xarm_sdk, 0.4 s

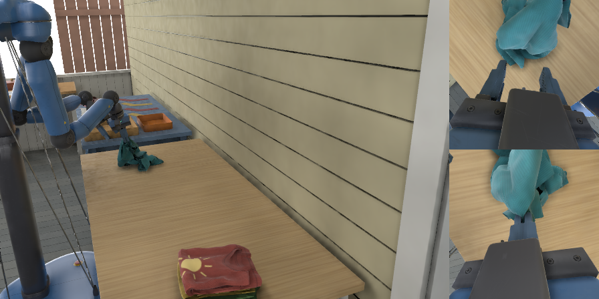R 399 43 169, 23 14 -96, 97 0 23, 4. L 347 173 167, 46 -26 -85, -76 -61 -23, 58. Base. Camera 158 -1894 753, 35 88 -33, 93 -38 -3
right.set_servo_cartesian([398.9, 42.6, 169.4, 166.5, -7.9, 92.1])
right.set_gripper_position(33)
left.set_servo_cartesian([347.3, 173.5, 167.3, -164.9, -28.8, -58.8])
left.set_gripper_position(521)
base.move(0.0, 0.0, 0.0)

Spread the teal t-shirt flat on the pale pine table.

right.set_servo_cartesian([398.8, 42.6, 169.5, 166.4, -7.9, 92.1])
right.set_gripper_position(0)
left.set_servo_cartesian([333.6, 135.8, 155.8, -170.0, -36.9, -43.0])
left.set_gripper_position(493)
base.move(0.0, 0.1, 0.0)
